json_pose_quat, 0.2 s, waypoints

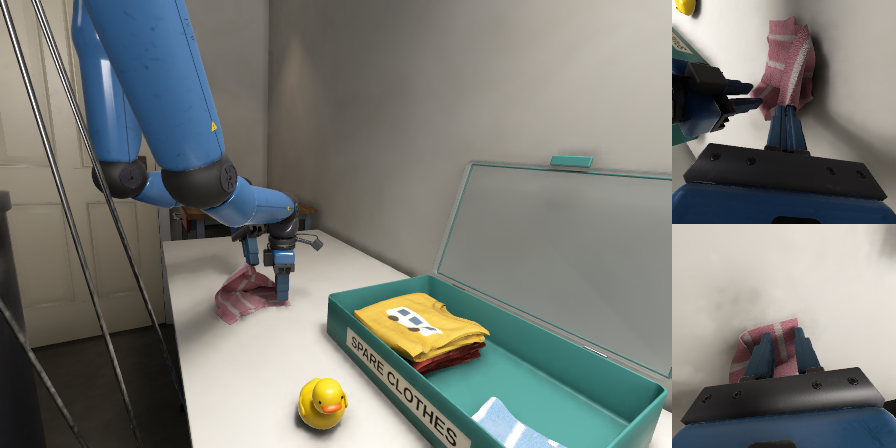R 398 111 807, 0 0 -100, -24 -97 0, 30. L 354 220 862, 0 -58 -82, -34 77 -54, 2. Base. Camera 120 -599 1169, 50 83 -22, 86 -50 6
{"right": {"position": [0.398, 0.111, 0.807], "rotation": [0.000, 0.992, -0.123, 0.002], "gripper": 0.030}, "left": {"position": [0.354, 0.220, 0.862], "rotation": [0.052, 0.163, -0.939, 0.299], "gripper": 0.002}, "base": [0.000, 0.000, 0.000]}

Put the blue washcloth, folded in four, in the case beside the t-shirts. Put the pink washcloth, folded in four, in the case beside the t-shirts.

{"right": {"position": [0.398, 0.112, 0.799], "rotation": [-0.001, 0.992, -0.123, 0.003]}, "left": {"gripper": 0.004}}
